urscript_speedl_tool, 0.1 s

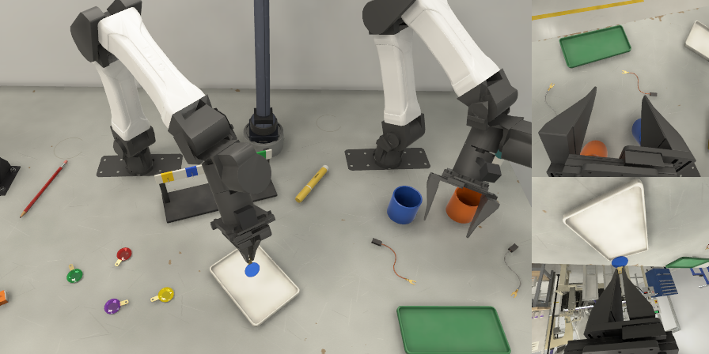R -33 657 375, 30 79 -53, 87 -1 49, 7. L 335 635 430, -32 76 -56, -86 0 50, 75. Camera 743, 0 76 65, 100 0 0

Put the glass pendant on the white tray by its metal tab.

speedl(in_tool([-0.033, 0.009, 0.031, -0.04, -0.04, -0.04]), a=5) # right
rq_move(241) # right
speedl(in_tool([0.000, 0.000, 0.000, 0.00, 0.00, 0.00]), a=5) # left
rq_move(0) # left
